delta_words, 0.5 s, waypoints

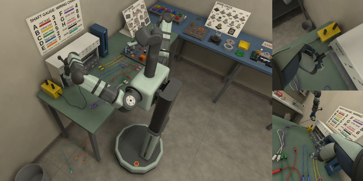R 18 1004 1189, -26 91 -33, -92 -33 -21, 14, tips 13 21 105, 13 58 105, 6 36 62, -8 34 55. L -423 1026 933, -5 69 72, 37 -66 66, 3, tips 16 -28 90, 16 -49 92, 5 -38 53, -8 -36 47. Base. Camera 2106, 7 79 62, 100 -8 0

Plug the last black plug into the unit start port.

R right 0 tipaway 0 open 1t500500500i500501500m500500499r500500500 L left 9 down 2 away 7 tipnear 2 cw 4 tipright 3 close 3t502485492i502515490m500500500r500500500 B500500500
